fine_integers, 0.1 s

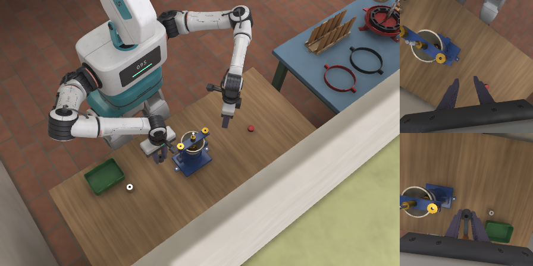R 413 -153 198, 0 0 -100, -12 -99 0, 27. L 478 163 213, 0 0 -100, -58 81 0, 44. Base. Camera 942 -532 1546, -32 37 -87, 70 71 4
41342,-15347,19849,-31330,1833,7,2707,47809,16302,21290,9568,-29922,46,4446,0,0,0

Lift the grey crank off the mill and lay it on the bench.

40795,-18514,15959,-31357,1852,60,0,46785,12650,24233,5027,-30999,13,4446,-6,1,-1
